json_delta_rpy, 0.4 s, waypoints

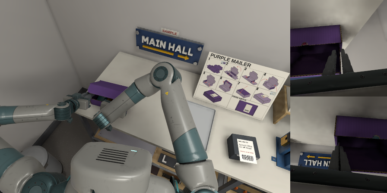R 596 86 102, 84 -22 -50, 28 96 5, 2. L 622 290 98, 83 -17 -52, 18 98 -4, 16. Base. Camera -9 -68 924, 61 4 -79, 7 -100 1

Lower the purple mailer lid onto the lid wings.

{"right": {"position": {"x": -0.1, "y": -0.1, "z": -3.0}, "rotation": {"roll": -0.2, "pitch": 1.4, "yaw": -0.3}, "grip": 0.00}, "left": {"position": {"x": -9.4, "y": 44.9, "z": 20.2}, "rotation": {"roll": 4.2, "pitch": 6.4, "yaw": -9.1}}, "base": {"forward": 0.1, "left": 0.1, "turn_left": 0.0}}
